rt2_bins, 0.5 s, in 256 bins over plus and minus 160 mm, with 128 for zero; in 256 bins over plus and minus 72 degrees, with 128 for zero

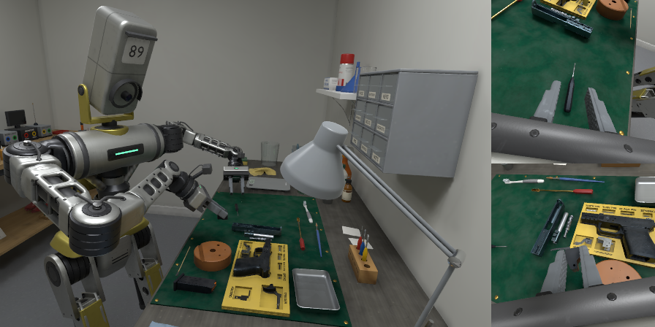R 338 155 1011, 48 60 -64, 78 -63 0, 19. L 189 460 950, 51 -64 -57, -78 -62 0, 36. Base. Camera 842 -518 1401, -51 82 -27, 84 54 4

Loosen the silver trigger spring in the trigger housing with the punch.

0 128 128 128 128 128 128 255 133 120 94 128 129 128 172 128 128 128
